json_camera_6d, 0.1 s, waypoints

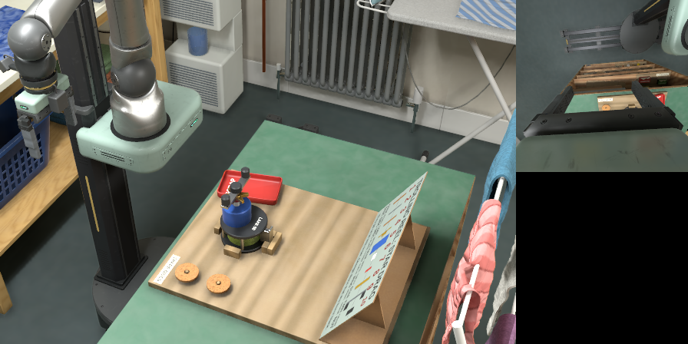R -419 -75 1432, 1 76 65, 42 -59 69, 110. Camera 1190, -1 -76 -65
{"arm": {"position": [-0.419, -0.075, 1.432], "rotation": [-0.908, -0.267, 0.322, 0.418, -0.593, 0.688], "gripper": 0.110}}

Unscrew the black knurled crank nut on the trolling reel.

{"arm": {"position": [-0.338, -0.076, 1.435], "rotation": [-0.502, -0.561, 0.658, 0.865, -0.331, 0.377], "gripper": 0.110}}
